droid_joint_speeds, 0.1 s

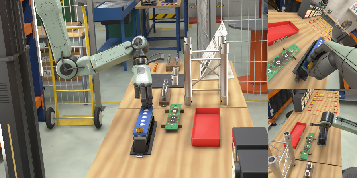R joints -4 3 107 -39 -107 80, 497 -93 102, 0 0 -100, 3 -100 0, 20, tips 16 35 149, 32 73 150, 7 75 149, -13 52 68. Torso joints 741. Camera 617 -1909 736, -9 95 -30, 100 8 -6

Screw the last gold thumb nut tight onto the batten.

[0.00, 0.02, 0.04, -0.01, -0.04, -0.04, 0.80, 0.002, -0.029, 0.003, 0.004, 0.030, 0.000, 0.000, 0.028, -0.001, 0.000, 0.000, 0.000, 0.000]
